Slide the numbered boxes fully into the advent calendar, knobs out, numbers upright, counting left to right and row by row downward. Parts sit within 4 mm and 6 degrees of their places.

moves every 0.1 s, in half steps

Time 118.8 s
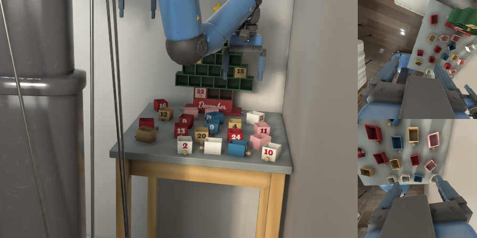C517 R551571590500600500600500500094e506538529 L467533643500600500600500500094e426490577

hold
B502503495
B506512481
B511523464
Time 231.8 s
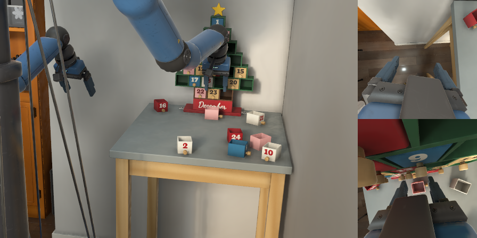C517 R539597663508589546599500484056e497552565 L417600648520587546592500461094e372578555

R517506398495508502500
R528508382493512501500
R534514373493514501500
R534514373492514503500
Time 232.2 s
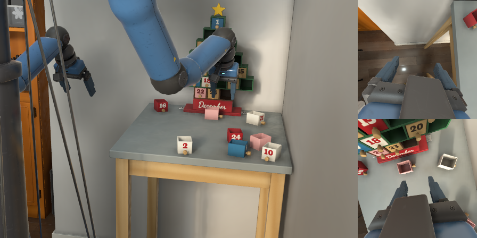C517 R544599639510590541597500476056e495564550 L417600648520587546592500461094e372578555

R532514372490514502500
R534514373490514502500
R534514371490512502500
R533512371490512502500
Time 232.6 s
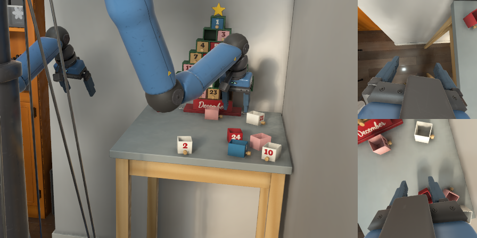C517 R552601611512593534594500467056e493571535 L417600648520587546592500461094e372578555

R533512371492514503500
R534514371491514505500
R534514373490514504500
R531514374490514502500
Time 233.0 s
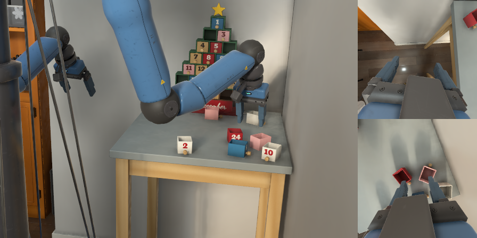C517 R560604583513595527590500457056e491575524 L417600648520587546592500461094e372578555

R529512378492512503500
R527512388494512504500
R521512413494510504500
R512512444495506502500
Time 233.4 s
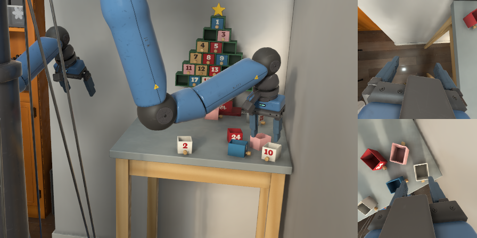C517 R567607560512597522586501449056e490576517 L417600648520587546592500461094e372578555

R505508472
hold
hold
R500498500
hold
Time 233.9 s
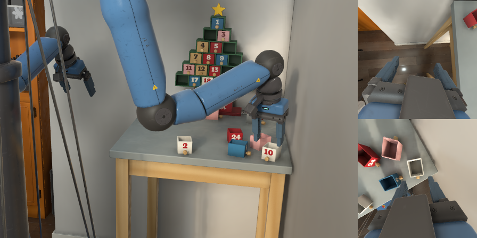C517 R567608557512597521586500448056e490576516 L417600648520587546592500461094e372578555

hold
R506530507506500496500
R509558515512500492500
R506554511512500492500
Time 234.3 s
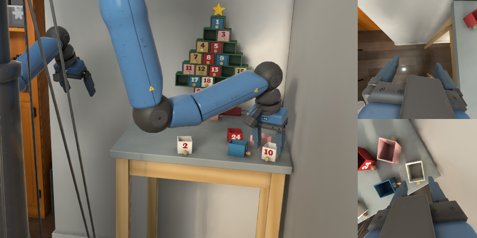C517 R569616558515595526586500449056e487577515 L417600648520587546592500461094e372578555

R504534506509500493500
R501518503
hold
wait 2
R500500500500500500478
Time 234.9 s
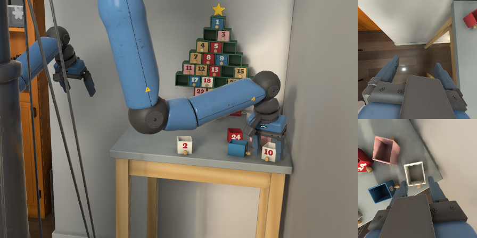C517 R569619559518594529586500449056e485578514 L417600648520587546592500461094e372578555

hold
hold
R500498500
hold
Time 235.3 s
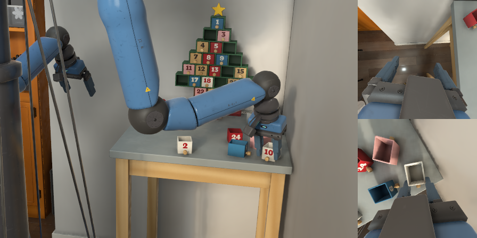C517 R569619559518594529586500449040e485578514 L417600648520587546592500461094e372578555

hold
R500484500497500501500
R498456499493500506500
R496434509491500507500
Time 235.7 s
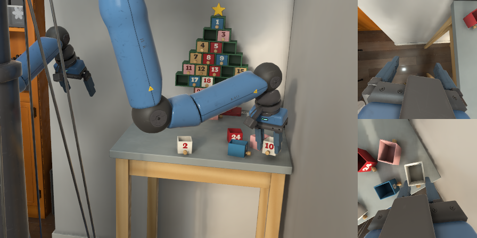C517 R569613559515595526586500448040e487577515 L417600648520587546592500461094e372578555

R493426532491496507500
R488432560493492506500
R484446589497488501500
R482456605503486499500
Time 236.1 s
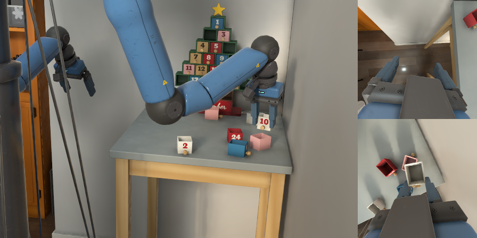C517 R566599575512597523589500455040e495574522 L417600648520587546592500461094e372578555

R481458611504486500500
R481458611505486498500
R481456611505486498500
R480458609504488500500
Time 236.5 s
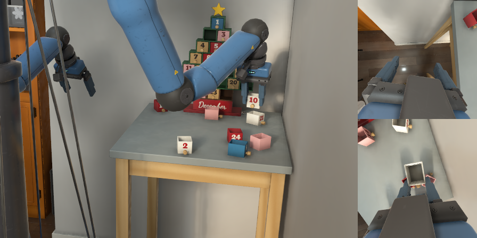C517 R561590600510596527593500464040e500569535 L417600648520587546592500461094e372578555

R480458611503486499500
R481458611503486497500
R482456610505486498500
R480456609506486500500
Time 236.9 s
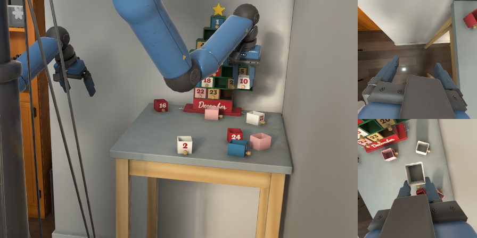C517 R556580624508595530597500474040e504560550 L417600648520587546592500461094e372578555

R480456611504486500500
R484460606505488498500
R488466597504490500500
R493476579503492499500
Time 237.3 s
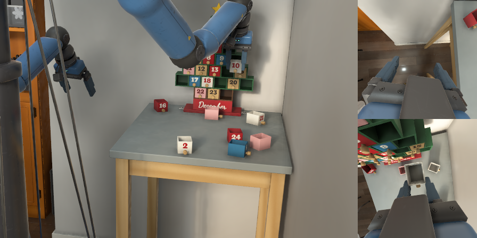C517 R552572647505594533599500483040e507547564 L417600648520587546592500461094e372578555

R501486559
R504494536
R503496514
hold
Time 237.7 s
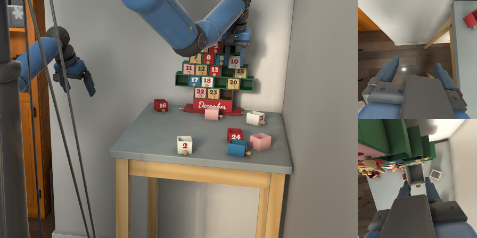C517 R552571654506594533599500484040e508540570 L417600648520587546592500461094e372578555

hold
R501500498
hold
hold
R503500499
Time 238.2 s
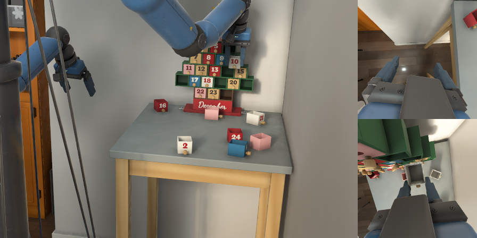C517 R553571654506594534599500484040e508540570 L417600648520587546592500461094e372578555

hold
hold
hold
R499500508
R499500517
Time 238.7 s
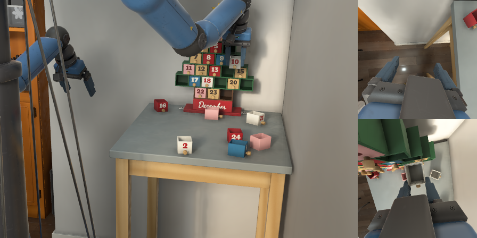C517 R553571655506594534599500484040e508540571 L417600648520587546592500461094e372578555

R502500527
R505500535
R507498540
R507498540
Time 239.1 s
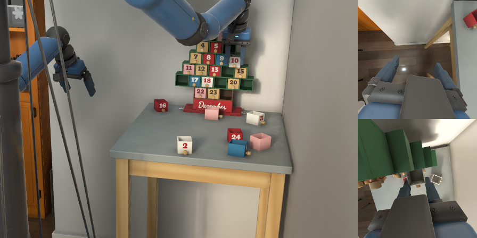C517 R554572662505594533599500484040e509532576 L417600648520587546592500461094e372578555

R505498524
R501498507
hold
hold
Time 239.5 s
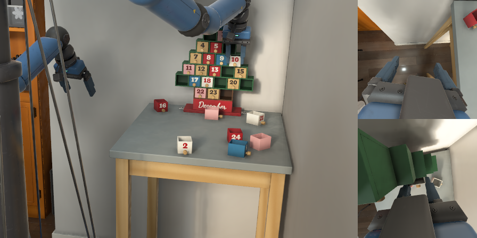C517 R554571665506594534599500484040e510527578 L417600648520587546592500461094e372578555

hold
hold
R498500499
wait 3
R498498499500500500516
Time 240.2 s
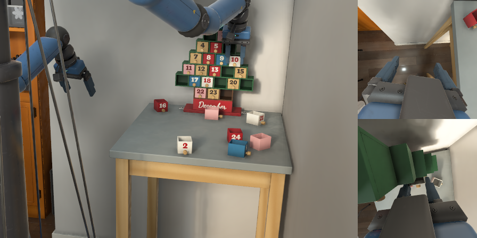C517 R554572665506594534599500484040e510527578 L417600648520587546592500461094e372578555

hold
hold
hold
hold
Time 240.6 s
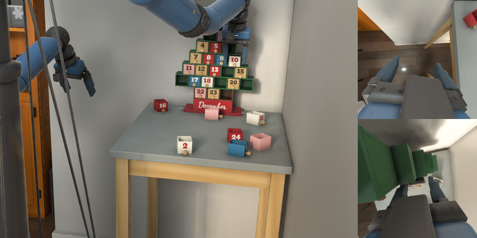C517 R554571665506594533599500484056e510528578 L417600648520587546592500461094e372578555

hold
R500502489503500499500
R495506470506500500500
R481510462509498499500
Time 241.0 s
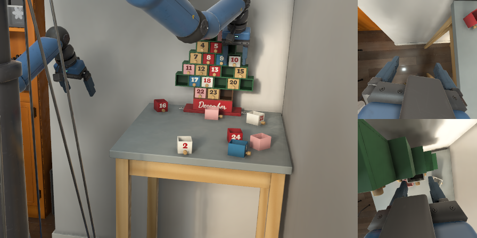C517 R553572662506593536599500484056e509533575 L417600648520587546592500461094e372578555

R463514469510498498500
R456514486507500499500
R465510505504500500500
R481504520504500500500
